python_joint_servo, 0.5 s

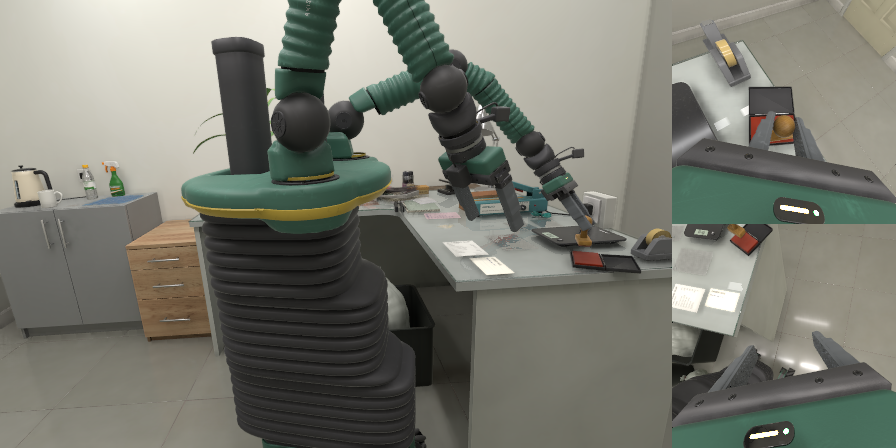R joints 35 11 27 144 67 17 68, 412 -160 983, 36 30 -88, 64 -77 0, 90. L joints 9 61 -1 79 68 26 82, 706 204 872, 51 -30 -80, -50 -87 1, 30. Torso joints 678. Base. Camera 296 -895 1174, -24 94 -26, 97 23 -6
right.servo_j([0.604, 0.195, 0.465, 2.509, 1.164, 0.299, 1.184])
right.gripper.move(0.090)
left.servo_j([0.152, 1.067, -0.024, 1.371, 1.183, 0.446, 1.431])
left.gripper.move(0.030)
torso.move(0.678)
base.move(0.000, 0.000, 0.000)

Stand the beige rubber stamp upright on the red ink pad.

right.servo_j([0.605, 0.195, 0.465, 2.509, 1.165, 0.300, 1.183])
left.servo_j([0.165, 1.198, -0.009, 1.246, 1.190, 0.432, 1.407])
left.gripper.move(0.024)
